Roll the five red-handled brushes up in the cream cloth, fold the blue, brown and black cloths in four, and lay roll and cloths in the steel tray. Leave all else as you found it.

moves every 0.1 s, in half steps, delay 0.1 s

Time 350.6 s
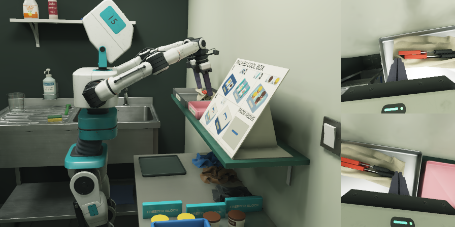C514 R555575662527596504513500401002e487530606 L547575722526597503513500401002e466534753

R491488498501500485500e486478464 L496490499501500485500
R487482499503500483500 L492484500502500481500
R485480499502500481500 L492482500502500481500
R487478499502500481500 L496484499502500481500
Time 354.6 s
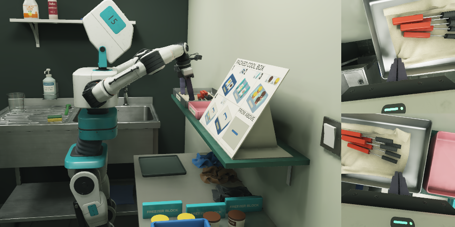C514 R531581659524596510515507401002e483527585 L522584718506600500513500401002e461535764

L500500500500500500500
L500500502500500500508
hold
hold
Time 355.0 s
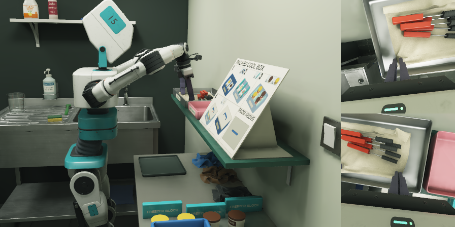C514 R531581659525596510515507401002e483527585 L521584718505600501513500401010e461535763

hold
L500500498500500500510
hold
L500496500
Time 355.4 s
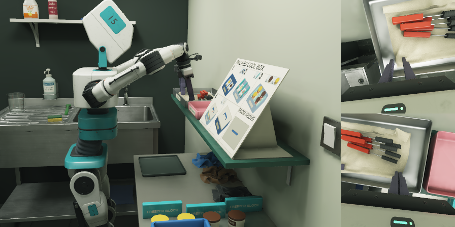C514 R531581659525596510515507401002e483527585 L521584718505600501513500401030e461535763

L502480500500492498500
L504462499499484496504
L506452499499482496500
L508454498498480498504
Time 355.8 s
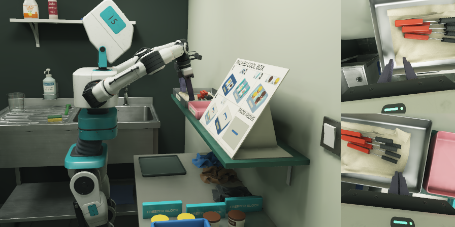C514 R531581659525596510515507401002e483527585 L522578718507600501520500402034e461533762

L509470496496476501500
L509490496493470504503
L513498493491468504500
L517500492491466504504
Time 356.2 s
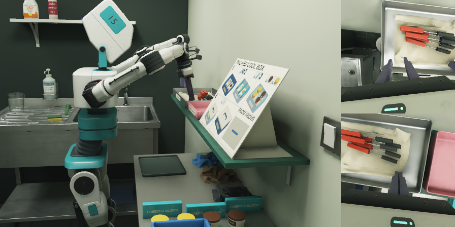C514 R531581659525596510515507401002e483527585 L524573717505600498539496408041e462531759

L519500492491466504500e507496484
L518500490491466504503
L520498490491468504500
L522500487491468504503
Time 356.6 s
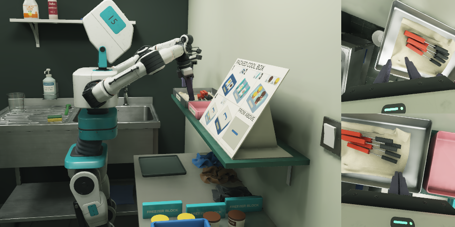C514 R531581659525596510515507401002e483527585 L528573715503600492562492422048e463531756

L522500487493466504500
L522498487493466504504
L524498487491468504500
L524500487491468504503
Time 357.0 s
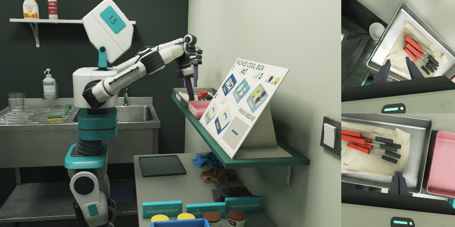C514 R531581659525596510515507401002e483527585 L533572713503599486580489440055e466531751

L521500485491466504500
L521500485491466504504
L522498487491468504500
L520498490491468504503
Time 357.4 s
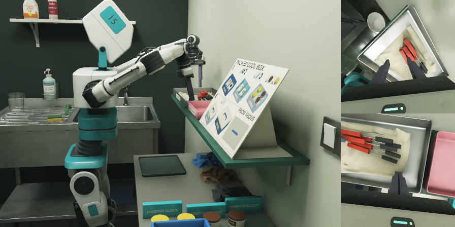C514 R531581659525596510515507401002e483527585 L538572709504598479593489466062e469533746

L516500490492466502500
L514500491492466502504
L513500493491466504500
L511500494491468504503
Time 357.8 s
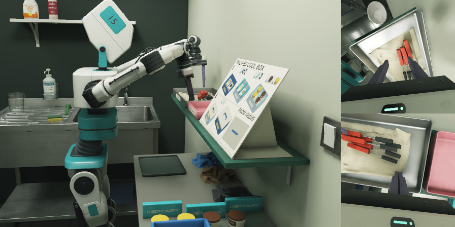C514 R531581659525596510515507401002e483527585 L542572707507596474599490492069e469533746

L509500496491468504500
L505500497491470504500
L502500498495480503500
hold
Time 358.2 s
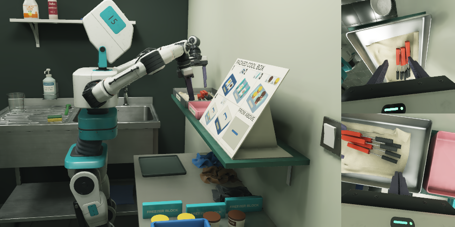C514 R531581659525596510515507401002e483527585 L543572707510595470599493512072e469534748

hold
hold
hold
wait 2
L511504496498506500503
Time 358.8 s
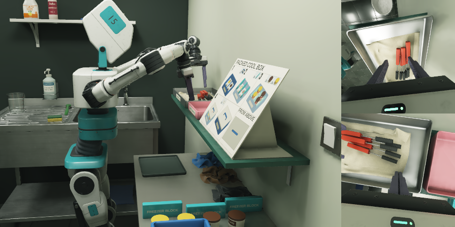C514 R531581659525596510515507401002e483527585 L543572707510595470599493513072e469534748

L522508489496510501506
L526512486496512501500
L522514487496510501500
L512520489498506500500
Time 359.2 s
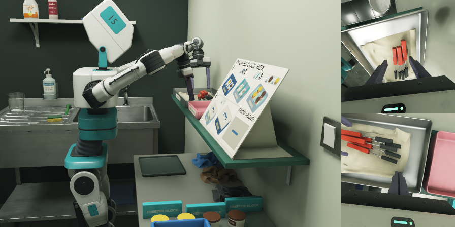C514 R531581659525596510515507401002e483527585 L547574705507594467600494506078e472536741

R500500500 L505524493
L501530496
L501532496500500500497
L502526498500500500497
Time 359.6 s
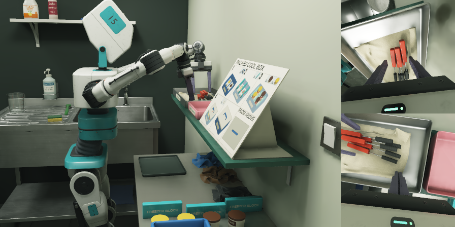C514 R531581659525596510515507401002e483527585 L548580703507594467600494504078e473539739

L502518498
L500510498
hold
L500500500
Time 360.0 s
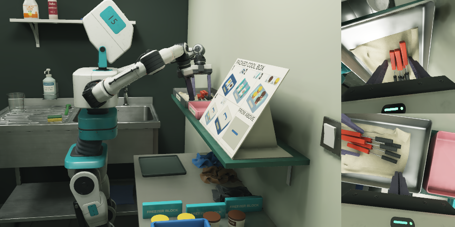C514 R531581659525596510515507401002e483527585 L548583703507594467600494504075e473541742

L500500500500500500494
hold
hold
L500498500500500500493
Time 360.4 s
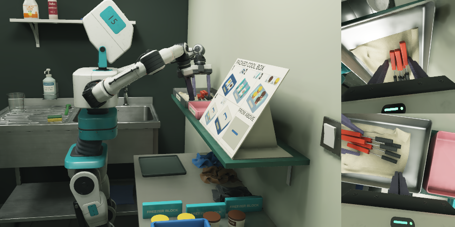C514 R531581659525596510515507401002e483527585 L548583703507594467600494504069e474541742

hold
hold
hold
L500500500500500500497
hold
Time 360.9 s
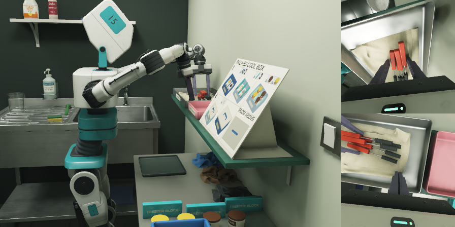C514 R531581659525596510515507401002e483527585 L548583703507594467600494504062e474541742

L500500500500500500497
hold
L500500500500500500497
hold
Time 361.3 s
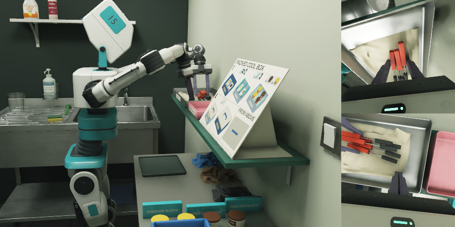C514 R531581659525596510515507401002e483527585 L548583703507594467600494504056e474541742

L500500500500500500497
hold
L500500500500500500497
hold
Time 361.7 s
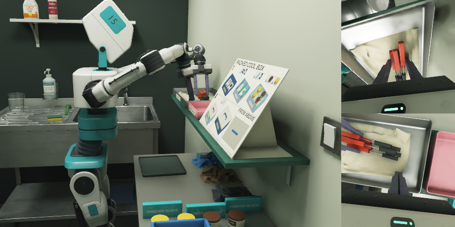C514 R531581659525596510515507401002e483527585 L548583703507594467600494504050e474541742

L500500500500500500497
hold
L500500500500500500497
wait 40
L498498500500500500460
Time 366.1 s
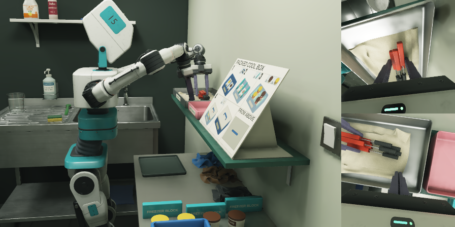C514 R531581659525596510515507401002e483527585 L548583703507594467600494505047e474541742

L496498499500500500460
L494498499498500502460
L494498499498498502500
L491498498498496502500
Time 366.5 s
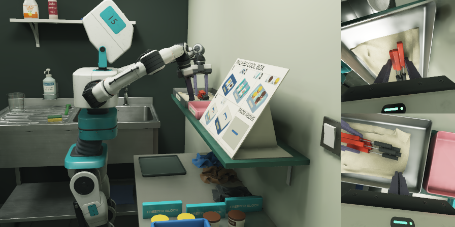C514 R531581659524596510515507401002e483527585 L547583702506594466600495505047e473540743

L490498500500496502500
L490498500500496502500
L490500500498496502500
L489500498498496502500
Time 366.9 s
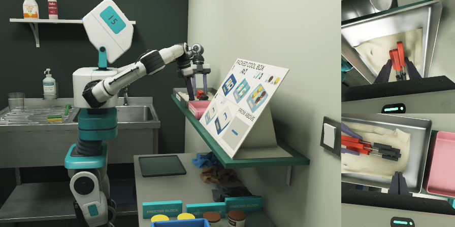C514 R531581659524596510515507401002e483527585 L545583702506594466600497508047e472540746

L487500499498496502500
L490500500498496502500
L492500500498496502500
L492500500500496502500
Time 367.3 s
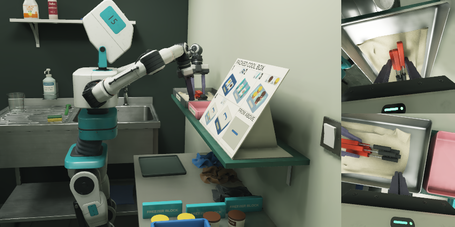C514 R531581659525596510515507401002e483527585 L543583702505594466599498511047e471540748

L494500499500496502500
L496502499e498494502
Le498494500
L498504500
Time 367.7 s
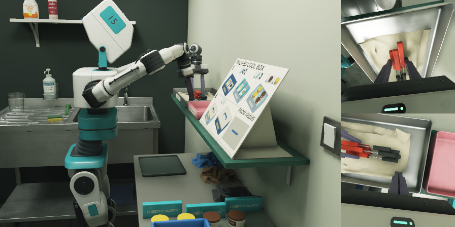C514 R531581659525596510515507401002e483527585 L542583702505594466599499513047e470539750

hold
hold
hold
hold
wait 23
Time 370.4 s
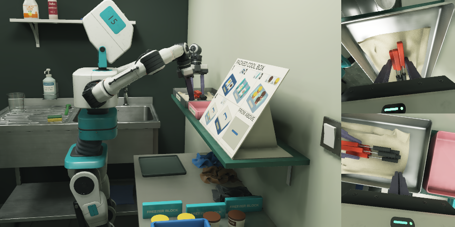C514 R531581659525596510515507401002e483527585 L542583702505594466599499513047e470539750

hold
hold
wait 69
L500504500498500502513
hold
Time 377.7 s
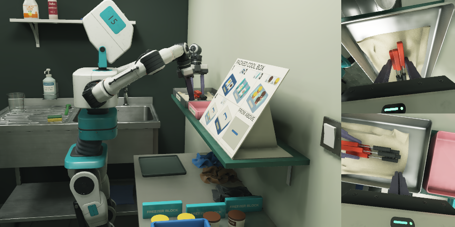C514 R531581659525596510515507401002e483527585 L542583702505594466599499513047e470539750

hold
hold
L500500500500500500500
hold
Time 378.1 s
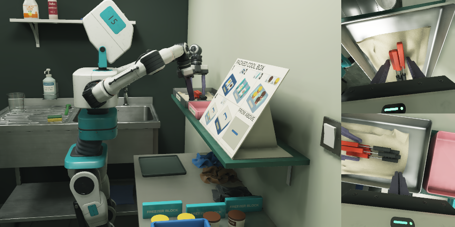C514 R531581659525596510515507401002e483527585 L542584702504594466599500513060e470539750

hold
L500490500502502500500
L498478502504502501500
L496466503504502501500
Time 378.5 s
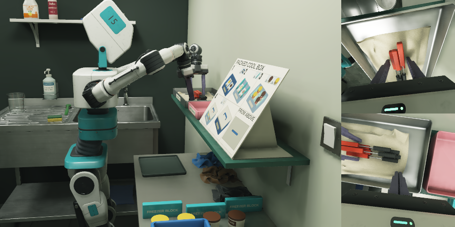C514 R531581659525596510515507401002e483527585 L542582702504594467599500512060e471538748

L498460502504504501500
L498464502504504501500
L498474502504502501500
L500486502504502499500
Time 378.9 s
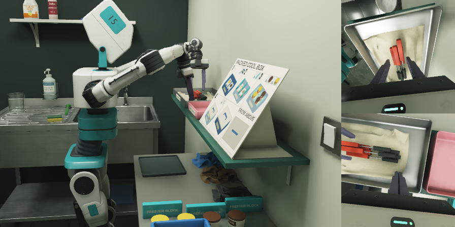C514 R531581659525596510515507401002e483527585 L541574703503595470599500510060e471535741

hold
hold
hold
hold
L502504502496498501494
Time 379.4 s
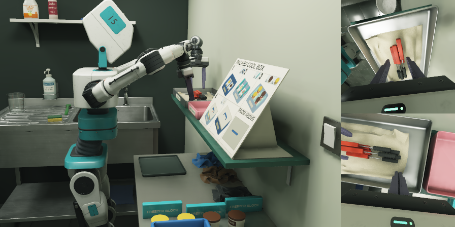C514 R531581659525596510515507401002e483527585 L541573703503596471600500509060e471534741

L504510501494496499490
L506514501494494499500
L504516501494496499500
L502520500
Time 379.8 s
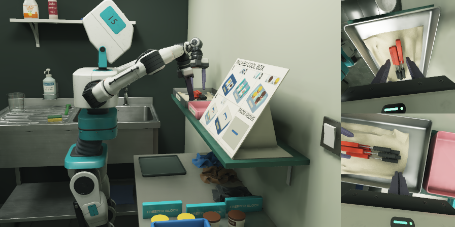C514 R531581659525596510515507401002e483527585 L542575703504594467599500512050e471535743

L502522500
L500518500
L500514500
L498508500
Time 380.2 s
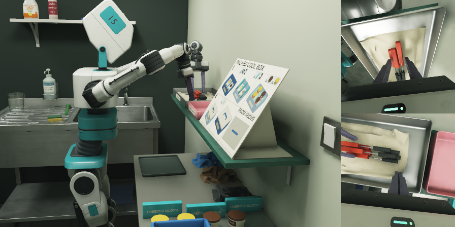C514 R531581659524596510515507401002e483527585 L542579703504594466599500513050e471538747

hold
L496500501
L494500499
L491500498
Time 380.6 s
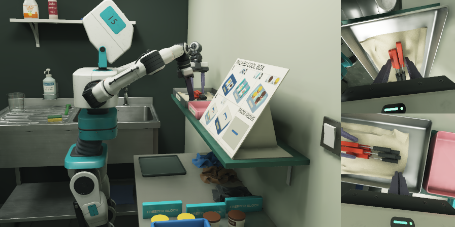C514 R531581659525596510515507401002e483527585 L542580703504594466599500512050e471538748

L490500500
L492500500
L494500499
L494500499
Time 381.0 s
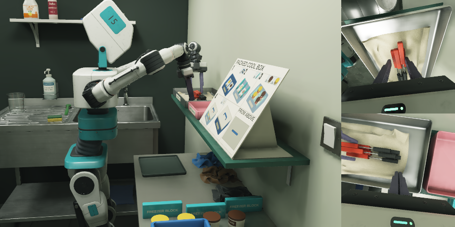C514 R531581659525596510515507401002e483527585 L540580703504594466599500513050e469538751

hold
L500496500
L503492504
L501482506502504502500
